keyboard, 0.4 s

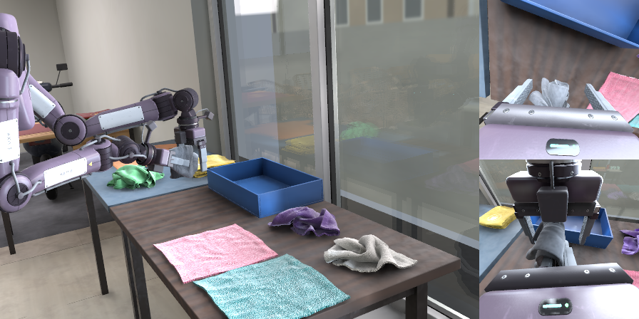R -208 368 1456, 68 41 61, 69 -7 -72, 14. L -181 384 1485, 0 100 -1, 64 0 -77, 106. Base. Camera 544, -2 25 97, 100 8 0

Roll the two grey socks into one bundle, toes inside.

R> k18 q11 l16 x6
